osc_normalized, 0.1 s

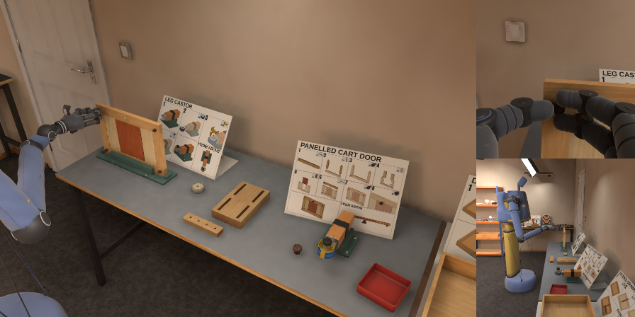R 710 160 255, 95 30 -3, 30 -95 0, 0, tips 0 -14 158, 15 9 160, -15 8 159. Base. Camera 125 -1596 1101, 53 65 -54, 77 -64 -2

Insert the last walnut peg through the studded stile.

[0.006, -0.002, -0.002, 0.000, 0.000, 0.000, 1.00, 0.000, 0.000, 0.000, 0.000, 0.000, 0.000, 0.000, 0.000, 0.000, 0.000, 0.000, 0.000]
